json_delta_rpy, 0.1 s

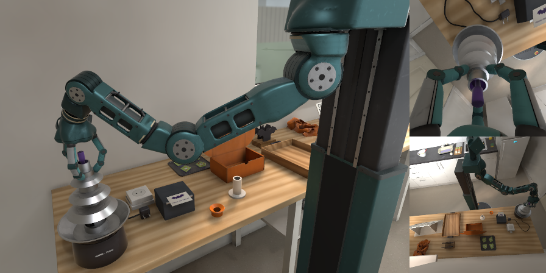R 613 -246 1055, -1 -2 -100, -64 77 -1, 38, tips 0 -27 152, 24 14 152, -23 13 152. Base. Camera 548 474 1387, -35 -86 -36, -92 39 -3

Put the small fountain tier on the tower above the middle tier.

{"arm": {"grip": 0.16, "thumb": {"thumb_x": 0.0, "thumb_y": -5.5, "thumb_z": 1.7}, "index": {"index_x": 7.0, "index_y": 3.5, "index_z": 3.0}, "middle": {"middle_x": -6.5, "middle_y": 3.0, "middle_z": 2.5}}}
